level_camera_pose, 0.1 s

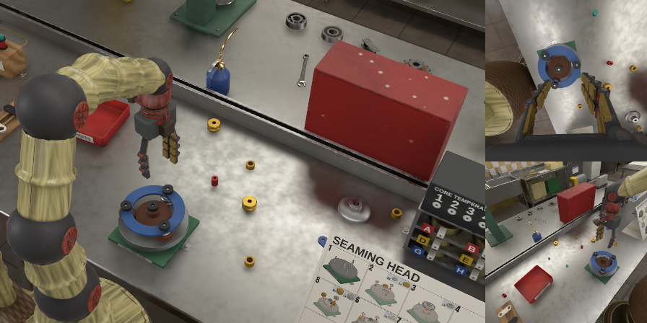R -145 1211 1110, 0 100 0, 66 0 75, 69. Base. Camera 1467, 4 73 68, 100 -5 0
R464803528500600500566500575069 B500500500

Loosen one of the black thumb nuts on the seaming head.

R463805527500600500592500538046
